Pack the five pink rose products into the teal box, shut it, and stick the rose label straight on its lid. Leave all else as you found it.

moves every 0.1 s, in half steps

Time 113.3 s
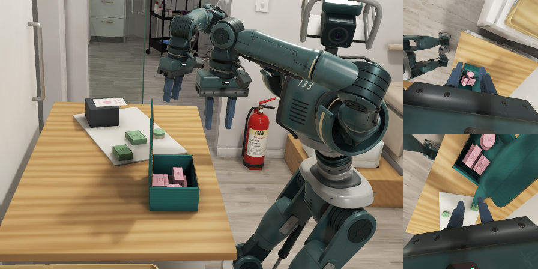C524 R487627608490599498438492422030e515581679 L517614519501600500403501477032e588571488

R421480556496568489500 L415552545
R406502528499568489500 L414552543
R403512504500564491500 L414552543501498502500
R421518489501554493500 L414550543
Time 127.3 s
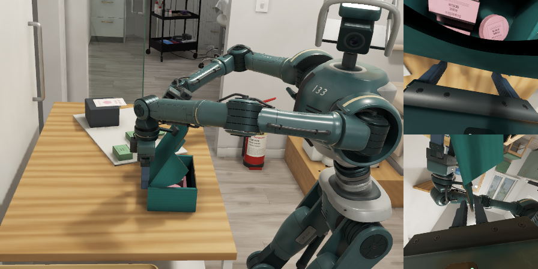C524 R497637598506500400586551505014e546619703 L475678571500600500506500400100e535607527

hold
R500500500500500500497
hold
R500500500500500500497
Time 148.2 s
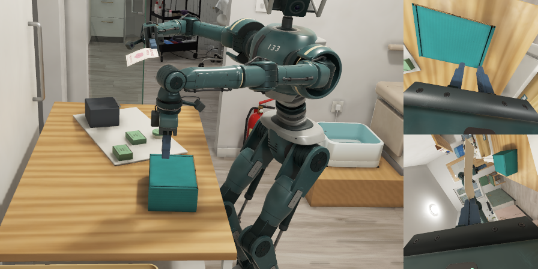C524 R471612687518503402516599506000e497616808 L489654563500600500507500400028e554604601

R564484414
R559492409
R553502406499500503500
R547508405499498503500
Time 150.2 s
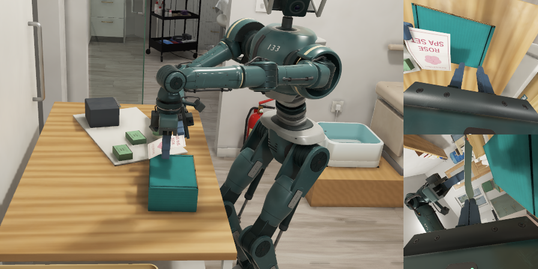C524 R499652589510500400524597503000e493647720 L489654563500600500507500400028e554604601

R518576483
R516558496
R512542500
R508532502
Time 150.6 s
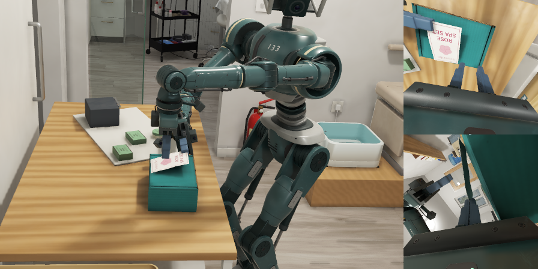C524 R502664588509500400524597502000e502659718 L489654563500600500507500400028e554604601

R505518502
hold
hold
hold
R503506498500502500500 L496510514
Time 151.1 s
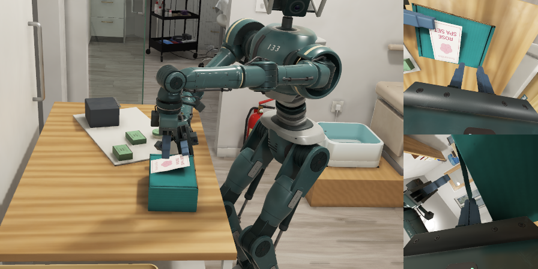C524 R503665588509500400524597503000e504660718 L489654563500600500507500400028e554604601

R507510496 L493522532
R508512493 L488536552
R506510494500502500500 L483546564
L484548562
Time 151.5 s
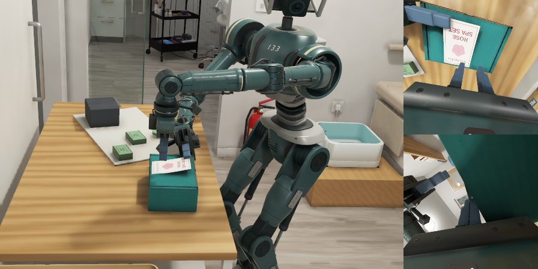C524 R504667587508500400524597502000e506662717 L486662573500600500507500400028e558604597

L489544545
L494540526
L497538511
L499536503
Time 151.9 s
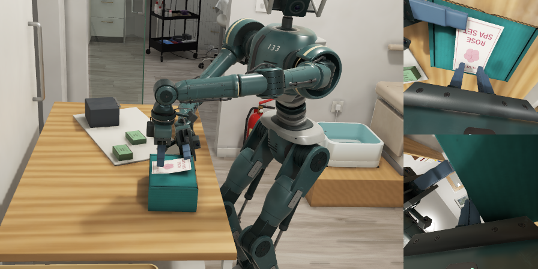C524 R504668587507500400524597502000e506662717 L485671580500600500506500400028e558607596

L500532500
L500518500
hold
hold
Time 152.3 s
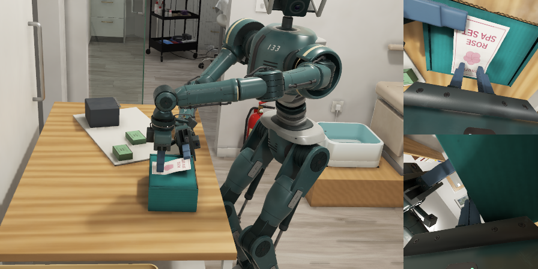C524 R504668587507500400524597502000e507662717 L485674580499600500506500400028e558609596

hold
hold
L500508500
hold
R502500499
hold
L500510500
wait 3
R502498499499500498510
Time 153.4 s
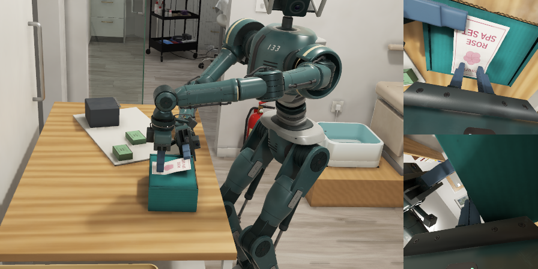C524 R504668587507500400524597502000e507662717 L485674580499600500506500400028e558609596

R504494500499500498509
R516494500
R531490503
R537476513498498501500
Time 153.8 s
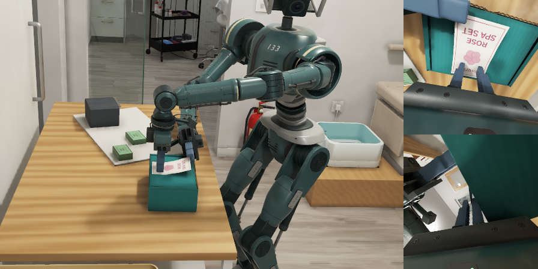C524 R508666587507500400525597502008e506662717 L485674580499600500506500400028e558609596

R523464528501500502522 L500506500501500497500
R517448546500500500500 L502492499
R509436561 L506476499
R503438571 L527472503
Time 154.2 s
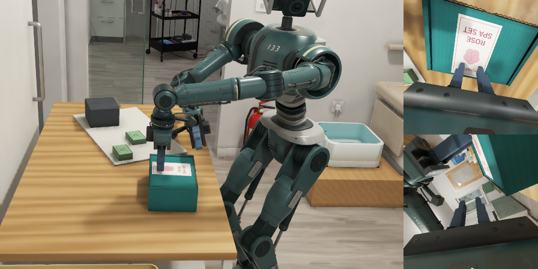C524 R511656597507500400524597501027e494655726 L485672580500600500507500400028e558608596

R500444573 L549482505
R498458558 L545504502
R496472539 L529520502
R496488518 L514528501
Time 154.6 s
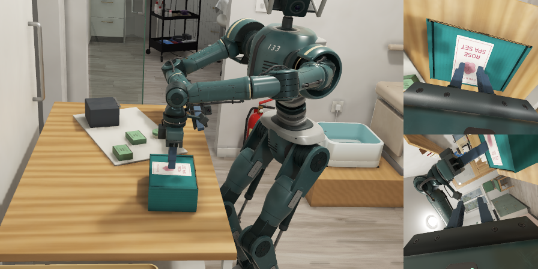C524 R511646609507500400524597501030e486646736 L494672581500600500507500400028e568605590

R498496505 L504528500
L500518500
hold
hold
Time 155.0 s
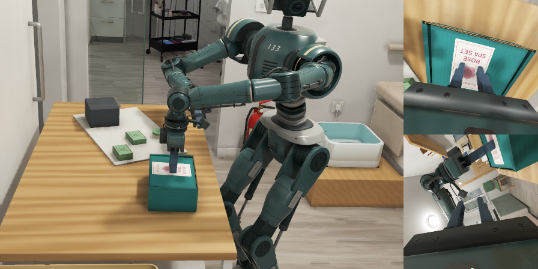C524 R511646610507500400524597501030e485646737 L494675581500600500507500400028e568607589

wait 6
R496500497
hold
hold
R499502498
hold
L502506499
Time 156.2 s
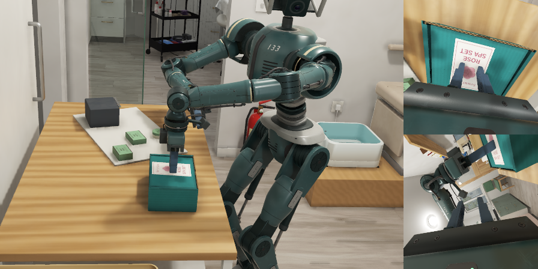C524 R511646610507499400524597501030e485646737 L494675581500600500507500400028e568607589

L509496500
L522486502
L539486504
L548498503
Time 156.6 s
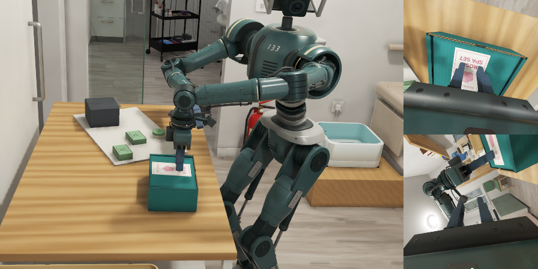C524 R511646610507499400524597501030e485646737 L499673581500600500506500400028e573605587

L535514501
L516522500
L505518502
hold
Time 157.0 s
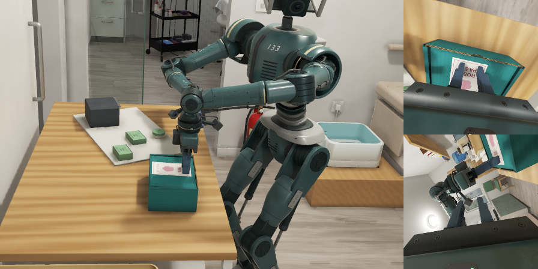C524 R511646610507499400524597501030e485646737 L504675581499600500506500400028e578605584

hold
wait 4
L503494501
L503474501502500499522
L506442494
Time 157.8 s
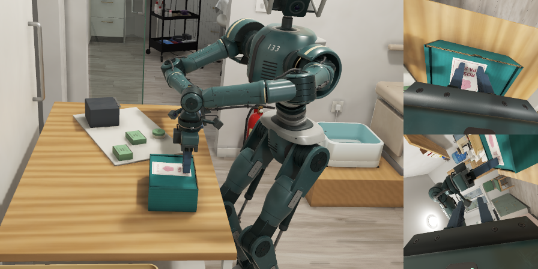C524 R511646610507500400524597501030e485646737 L504673581500600500506500400028e579605584

L514422488
L525420475e526464497
L536426462
L540432457
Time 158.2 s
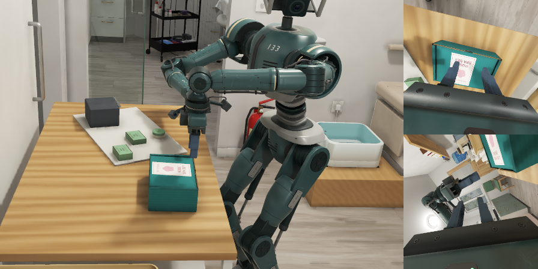C524 R511646610507499400524597501030e485646737 L509656576500600500507500400050e584598583

L539438460
L531450469
L521468479
L510486490
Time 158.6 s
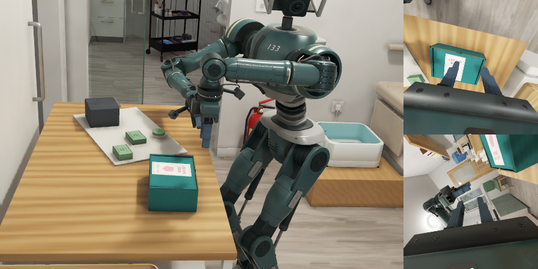C524 R511646610507500400524597501030e485646737 L515646569500600500507500400050e590595582

hold
hold
L498500501
hold
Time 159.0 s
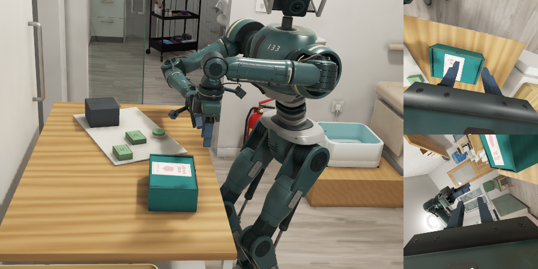C524 R511646610507500400524597501030e485646737 L516645569500600500507500400050e590595582

hold
L500500500
hold
hold
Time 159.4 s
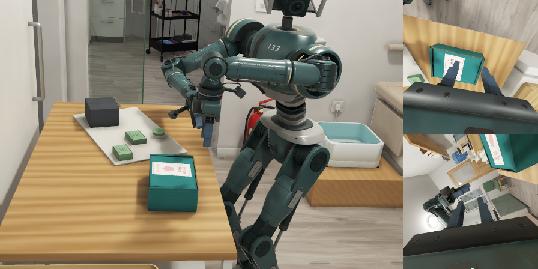C524 R511646610507500400524597501030e485646737 L516645569500600500507500400050e590595582

done
